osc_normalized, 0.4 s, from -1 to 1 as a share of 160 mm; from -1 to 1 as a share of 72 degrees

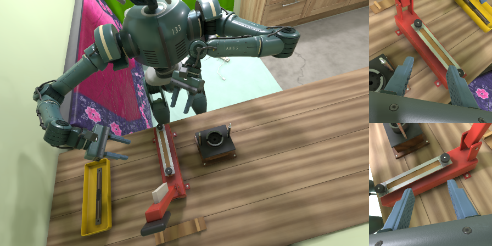R 470 -239 227, 17 68 -71, 97 -25 0, 50. L 377 -9 257, 47 -52 -71, -74 -67 0, 50. Base. Camera 784 -19 803, -52 2 -85, 24 96 -13

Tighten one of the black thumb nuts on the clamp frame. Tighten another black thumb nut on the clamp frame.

done
